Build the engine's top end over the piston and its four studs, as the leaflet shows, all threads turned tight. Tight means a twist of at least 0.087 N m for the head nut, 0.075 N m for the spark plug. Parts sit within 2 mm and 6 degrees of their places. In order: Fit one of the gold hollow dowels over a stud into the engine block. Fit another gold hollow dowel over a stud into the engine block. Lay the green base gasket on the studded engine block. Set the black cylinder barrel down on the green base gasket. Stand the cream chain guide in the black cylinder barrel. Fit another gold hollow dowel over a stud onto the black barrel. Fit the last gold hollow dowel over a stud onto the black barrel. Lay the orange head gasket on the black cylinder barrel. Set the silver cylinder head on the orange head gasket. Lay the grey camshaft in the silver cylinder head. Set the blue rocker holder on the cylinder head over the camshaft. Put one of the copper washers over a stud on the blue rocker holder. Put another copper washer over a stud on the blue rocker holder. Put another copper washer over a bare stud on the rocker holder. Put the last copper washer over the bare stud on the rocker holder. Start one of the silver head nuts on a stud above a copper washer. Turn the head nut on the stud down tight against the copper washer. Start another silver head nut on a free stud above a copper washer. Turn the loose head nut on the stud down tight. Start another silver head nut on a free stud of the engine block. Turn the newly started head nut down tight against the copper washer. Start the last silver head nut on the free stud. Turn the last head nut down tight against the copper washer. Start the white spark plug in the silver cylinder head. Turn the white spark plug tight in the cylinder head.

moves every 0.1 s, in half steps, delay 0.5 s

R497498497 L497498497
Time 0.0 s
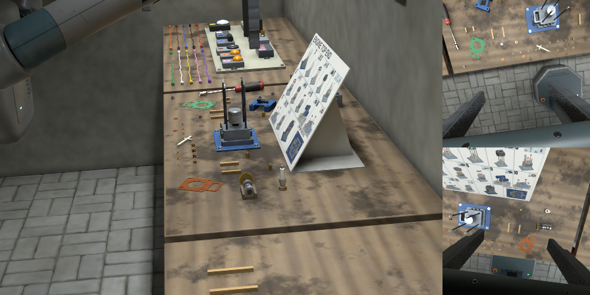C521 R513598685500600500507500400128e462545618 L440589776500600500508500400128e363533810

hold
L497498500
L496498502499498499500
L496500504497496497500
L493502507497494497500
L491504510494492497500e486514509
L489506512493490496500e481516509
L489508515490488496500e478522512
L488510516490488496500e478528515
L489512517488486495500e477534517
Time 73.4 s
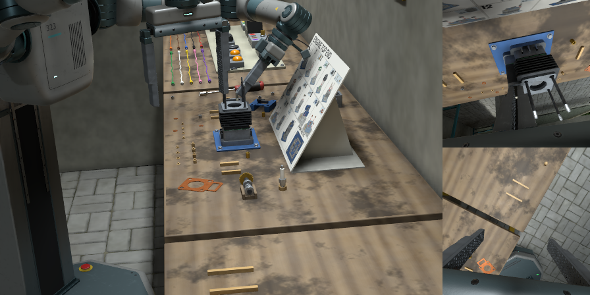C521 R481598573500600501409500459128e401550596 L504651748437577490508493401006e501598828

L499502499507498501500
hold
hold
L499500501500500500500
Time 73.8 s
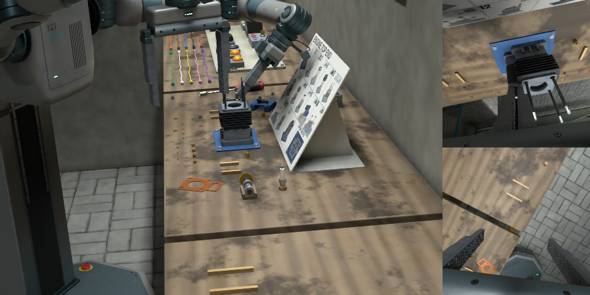C521 R481598573500600501409500459128e401550596 L504651748437577492506495400006e502598826

hold
hold
hold
L497500500500500500510
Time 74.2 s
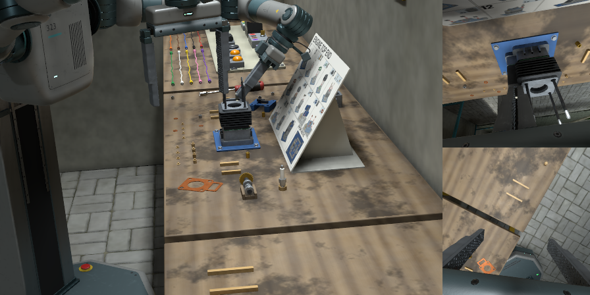C521 R481598573500600501409500459128e401550596 L504652748436577495508500400006e502598825

L497500500500500500506
hold
hold
L500486503500500497500
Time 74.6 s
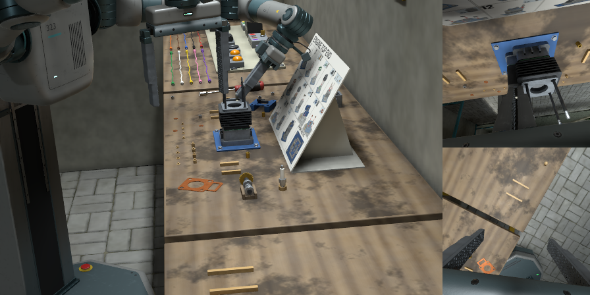C521 R481598573500600501409501459128e401550596 L504652748436577495508500400006e502598825

L502464510500500494500
L514460535501500484500
L529474572503500470500
L543500607505500459500
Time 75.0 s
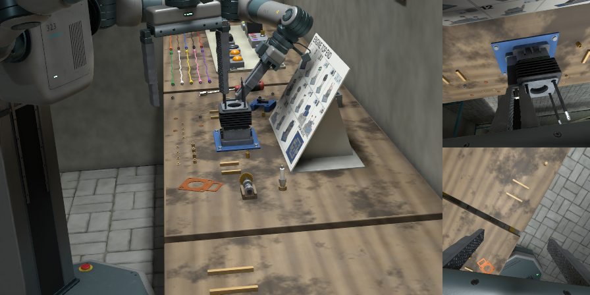C521 R481598573500600501409500459128e401550596 L504652748436577495508500400012e502598825

L553522626505500450500e451478601
L554544631506500449506e443484605
L554560628505500447500
L548572611506500449500
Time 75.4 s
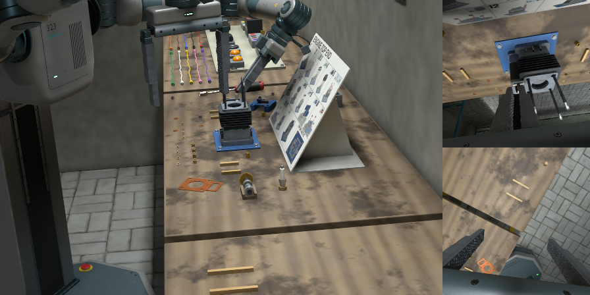C521 R481598573500600501409500459128e401550596 L505648751440580495508500400012e502596826

L540582593506500452500
L529580569505500459500
L518572546503500467500
L508556524503500476500
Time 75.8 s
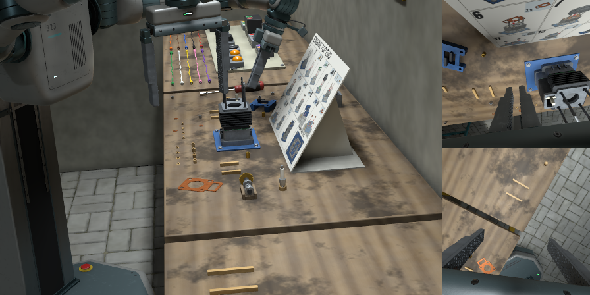C521 R481598573500600501409501459128e401550596 L513651768461592496508500400013e494592843

L502540510502500483500
L500524503
hold
L499502499500500497500
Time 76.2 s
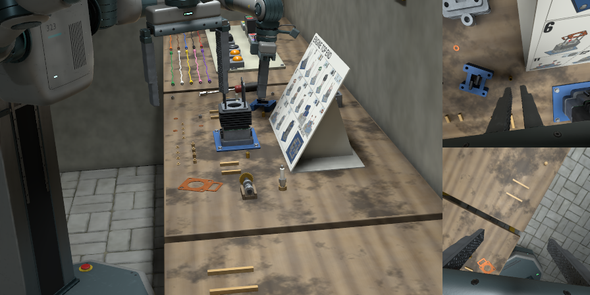C521 R481598573500600501409500459128e401550596 L521665786490599499508500400018e484594858

hold
L497498500
hold
L497500500
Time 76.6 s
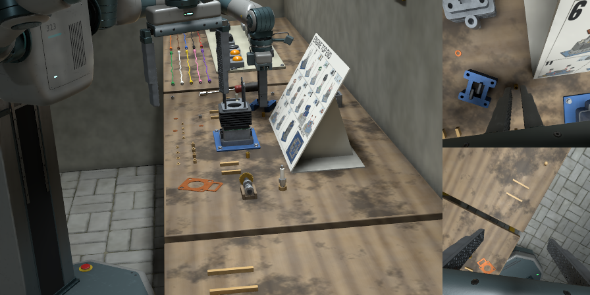C521 R481598573500600501409500459128e401550596 L522672788499600500508500400018e481596862

L497510500
L497522500
L497528500
L500526500
L499520499
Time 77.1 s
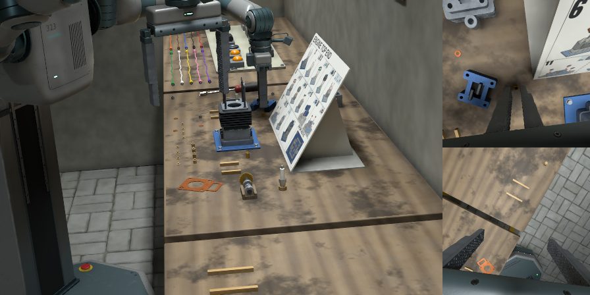C521 R481598573500600501409500459128e401550596 L522673788500600500508500400018e480596862

L497512500
L497506500
hold
hold
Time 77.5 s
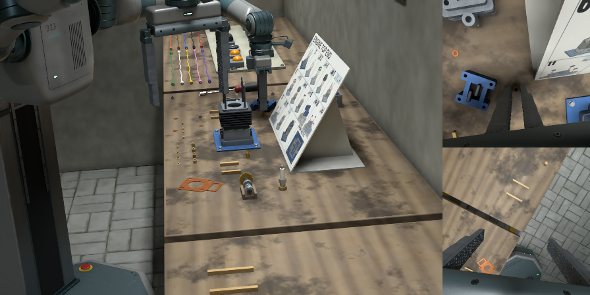C521 R481598573500600501409500459128e401550596 L522676788500600500508500400018e480597862

L497498500500500500482
hold
hold
hold
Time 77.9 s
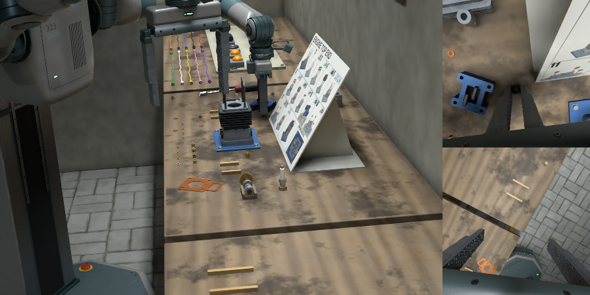C521 R481598573500600501409500459128e401550596 L522679788500600500508500400018e481598861

hold
hold
L500472497
L501442493
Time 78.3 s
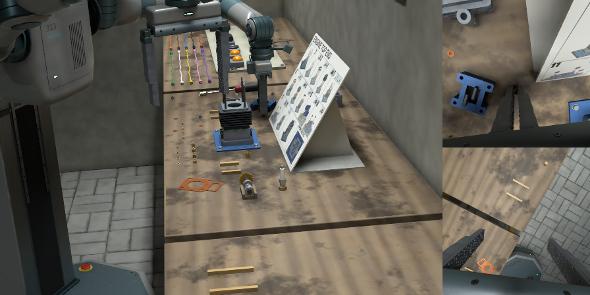C521 R481598573500600501409500459128e401550596 L522679788500600500508500400009e481598861

L503402481
L505378464e526462475
L509366443
L509364422
L505374402
L499384388
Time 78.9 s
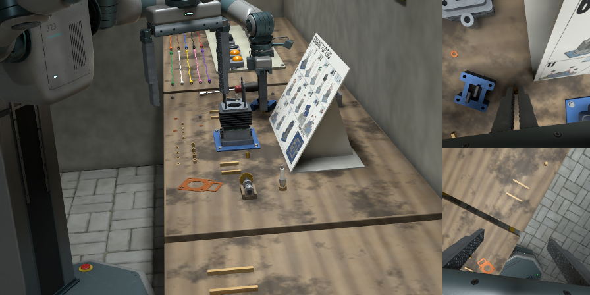C521 R481598573500600501409500459128e401550596 L522674787500600500508500400009e481597861

L490396377
L477408371e563454387
L464422364
L453436362
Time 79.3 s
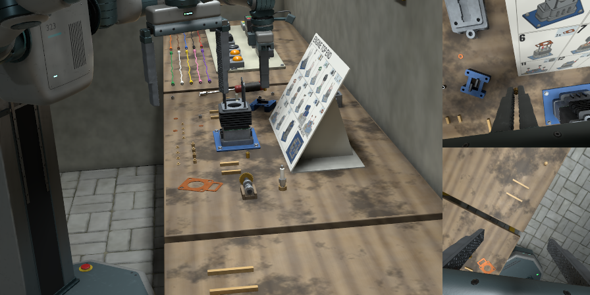C521 R481598573500600501409500459128e401550596 L524652778500600500508500400009e486591856

L443454370
L438472384
L442492409
L450506436
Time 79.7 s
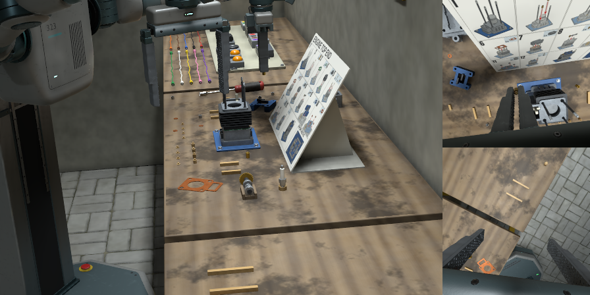C521 R481598573500600501409500459128e401550596 L522635757500600500508500400009e496584840

L466514461
L481516480
L490512493
hold
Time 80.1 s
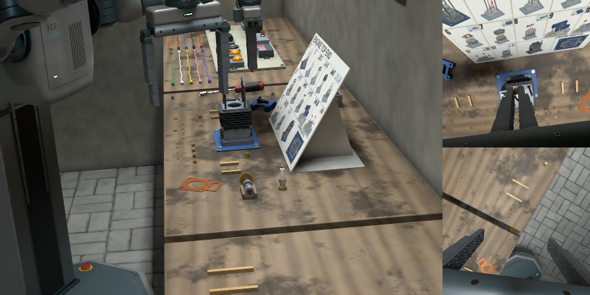C521 R481598573500600501409500459128e401550596 L513628736500600501508501400009e503578820

hold
L499500501
hold
hold
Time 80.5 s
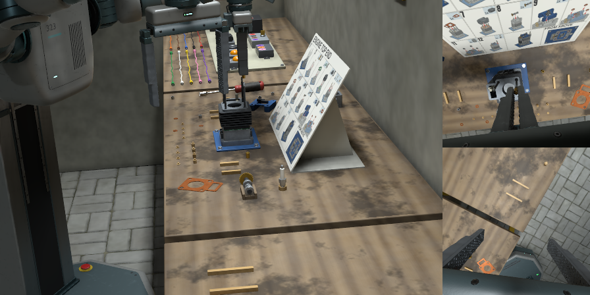C521 R481598573500600501409501459128e401550596 L508630729500600500508500400009e505579813

hold
hold
L500498503
Le500498500
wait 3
L499504501
L499508501
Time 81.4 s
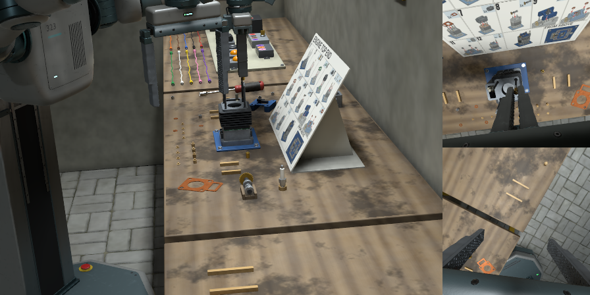C521 R481598573500600501409501459128e401550596 L507631729500600500508500400009e506579813

L499510501
L499510501499500499500
L499508501
L497508500
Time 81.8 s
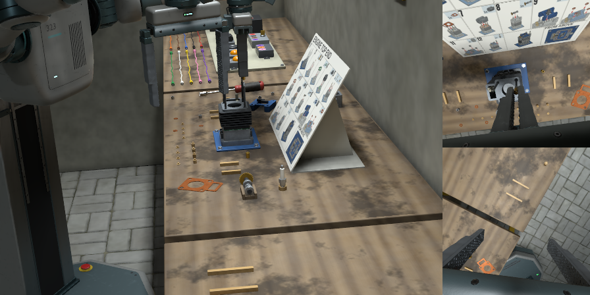C521 R481598573500600501409500459128e401550596 L508631729500600500508500400009e505579813

hold
hold
L499498501
hold
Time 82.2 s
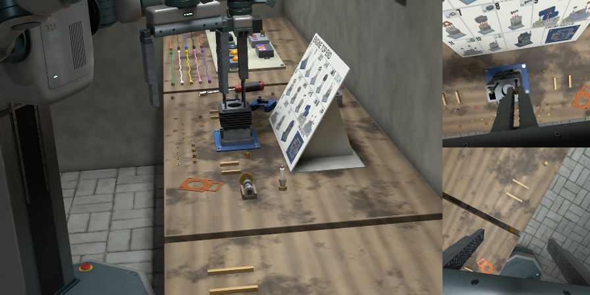C521 R481598573500600501409501459128e401550596 L508633729500600500508500400009e506580813

hold
L499528501
L499558501
L499582501
L499584501
L499570501e500534500
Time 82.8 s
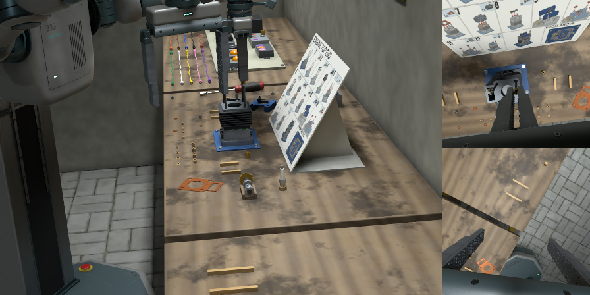C521 R481598573500600501409501459128e401550596 L508634729500600500508500400009e506581813

L496550502
L496534502
L497524500
L499514501
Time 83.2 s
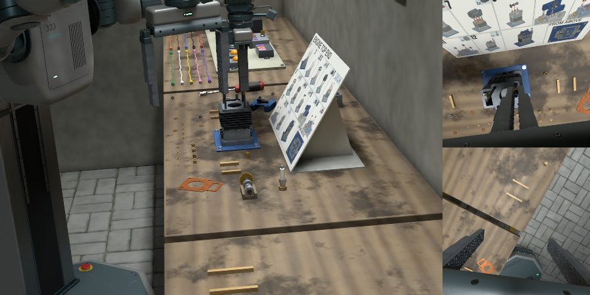C521 R481598573500600501409501459128e401550596 L508643729500600500508500400009e506585814

hold
hold
hold
L499504501
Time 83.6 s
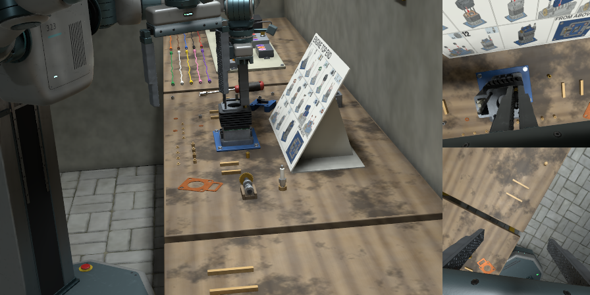C521 R481598573500600501409501459128e401550596 L507652729501600500508500400009e506589814

L499500501500500500510
L499500501500500500506
hold
hold
L496492502
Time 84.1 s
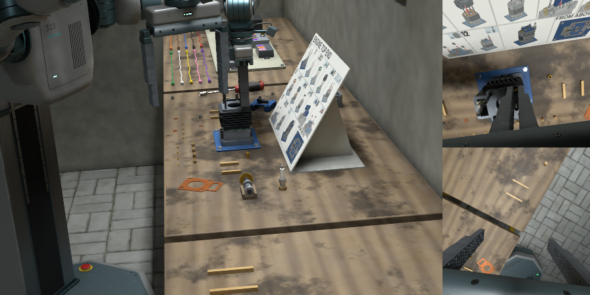C521 R481598573500600501409501459128e401550596 L508652729501600499508499400009e506590814

L499472501
L499446501
L500410500
L499386499
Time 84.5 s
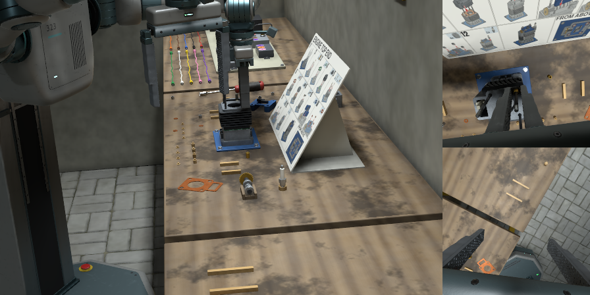C521 R481598573500600501409500459128e401550596 L508653729501600500508499400019e506590814

L498384487
L497404473
L499464442501500501500e511474434
L499526418
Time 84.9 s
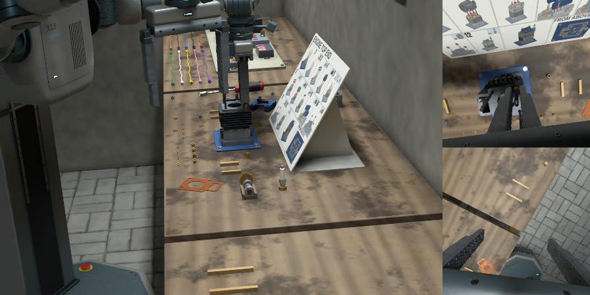C521 R481598573500600501409500459128e401550596 L508648729501600499508499400015e506589814

L501580406
L501606409500500500503
L501620425
L499626439
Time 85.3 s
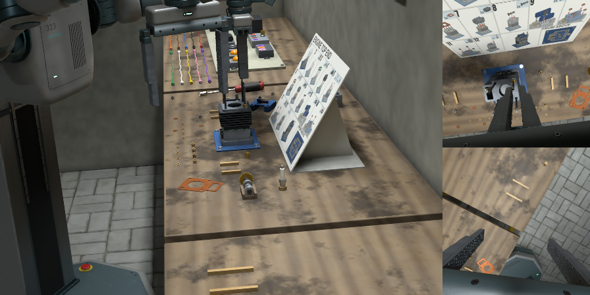C521 R481598573500600501409501459128e401550596 L508630726501600499508499400015e506580811

L498626458
L500618473
L498598487
L498578496
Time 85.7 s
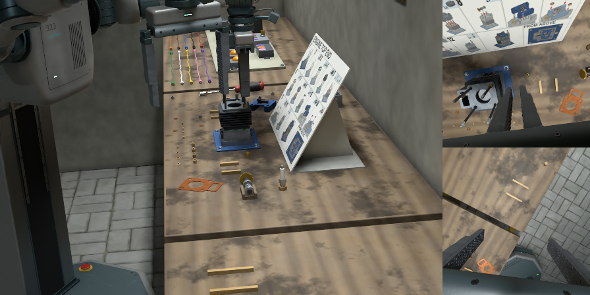C521 R481598573500600501409500459128e401550596 L508642711500600501508501400018e508583797

L499552499
L499534501
hold
L499506501
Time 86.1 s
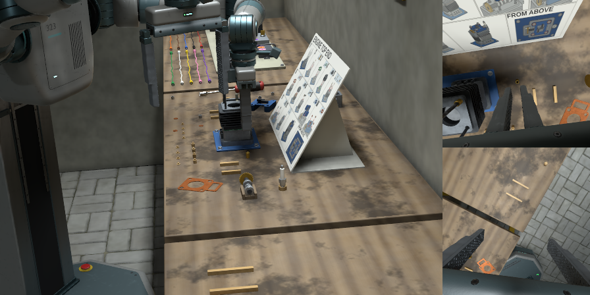C521 R481598573500600501409501459128e400550596 L508663704500600501508501400018e508594789

hold
hold
hold
L497510503
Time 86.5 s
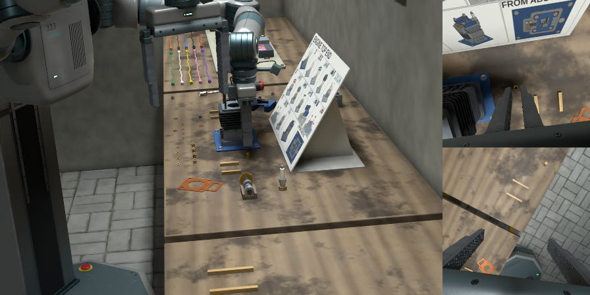C521 R481598573500600501409501459128e400550596 L508672703500600500508500400018e508601789

L499522504
L499530504
L500526503
L499520501
L497512500
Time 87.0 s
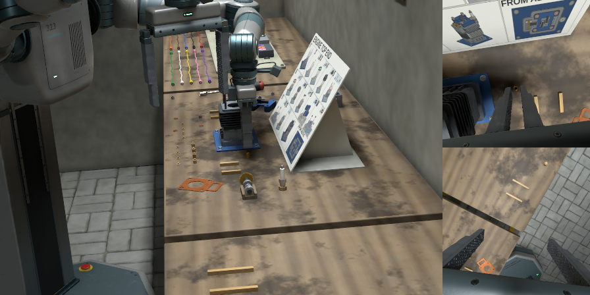C521 R481598573500600501409501459128e400550596 L508673703500600500508500400018e508601789

L499506501
L499502501
hold
L499498501500498500482
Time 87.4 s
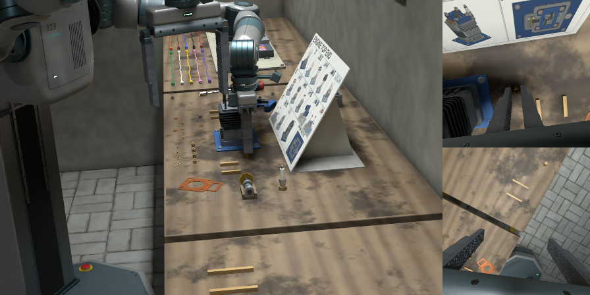C521 R481598573500600501409501459128e400550596 L508677704500600500508500400018e508604789

L499498501
hold
hold
hold
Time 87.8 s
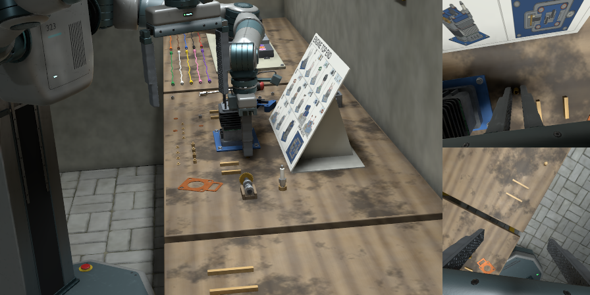C521 R481598573500600501409501459128e400550596 L508679704500600500508500400018e507605789

hold
L499472501
L499444501
L499402501
L497376503e506430500
L497354503e506416497
L499346504e503412494
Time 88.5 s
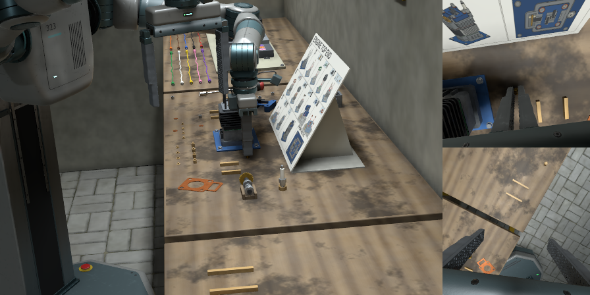C521 R481598573500600501409501459128e400550596 L508679704500600500509500400009e507605789

L495344509e500414494
L492348520
L477370555
L463396591
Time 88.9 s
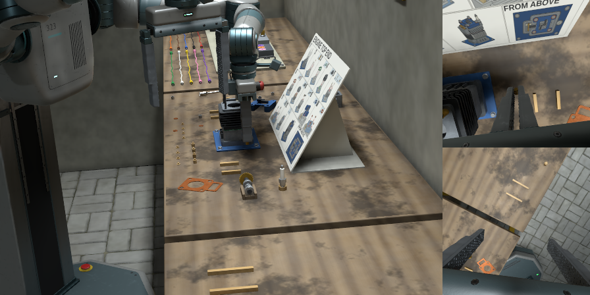C521 R481598573500600501409501459128e400550595 L508666703500600500509500400009e508598789

L449428621
L444454636
L445480634
L450500623
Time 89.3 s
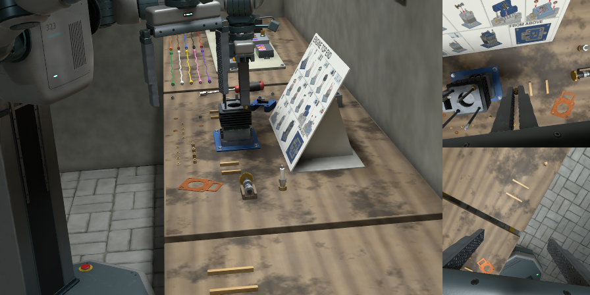C521 R481598573500600501409501459128e400550595 L508644704500600500509500400009e508583789

L458518597
L469530569e482516565
L481530542
L490526523
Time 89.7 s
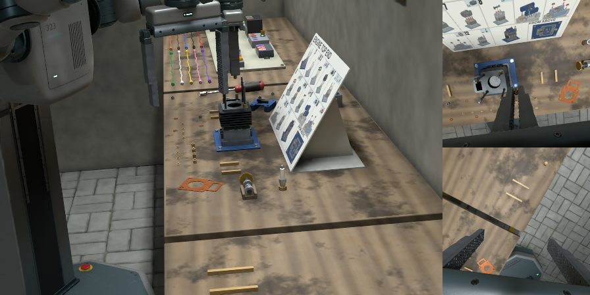C521 R481598573500600501409501459128e400550596 L501626721501600499509499400009e507576805

hold
hold
hold
hold
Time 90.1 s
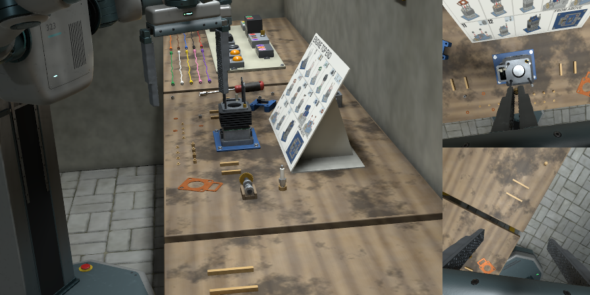C521 R481598573500600501409501459128e401550596 L494627739500600499509499400009e503577822

L497500500
hold
L496504499
L497506500
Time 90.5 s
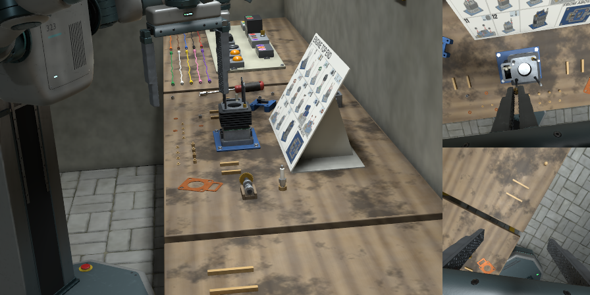C521 R481598573500600501409500459128e401550596 L493631742500600500509500400009e502579825

L497510500
L499510501
L499508501
L499508501
hold
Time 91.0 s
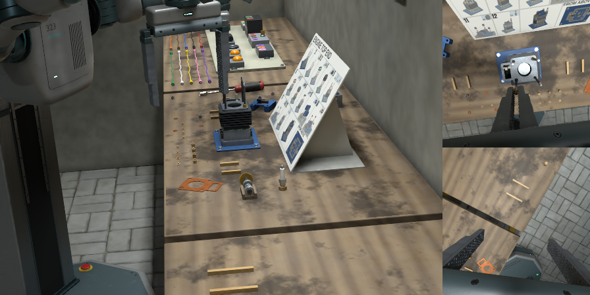C521 R481598573500600501409500459128e401550596 L493631741500600500509500400009e502579825

hold
hold
hold
L497528500
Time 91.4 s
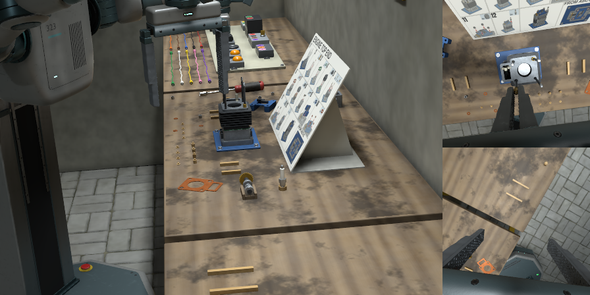C521 R481598573500600501409500459128e401550596 L493633741500600500509500400009e502580825

L497556500
L499580501
L499584501
L499570501
L497552500499500499500
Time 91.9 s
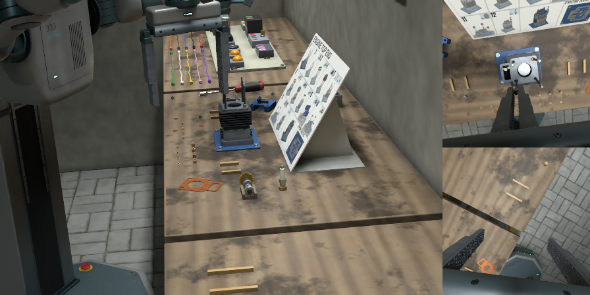C521 R481598573500600501409500459128e401550596 L493634741500600500509500400009e502580825

L497534500
L497524500
L497516500
hold
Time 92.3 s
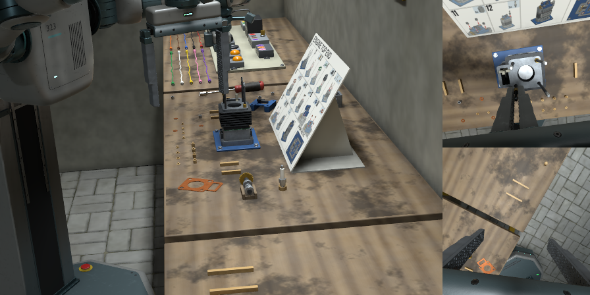C521 R481598573500600501409500459128e401550596 L493647741500600500509500400009e502587825

hold
L499506501
hold
hold
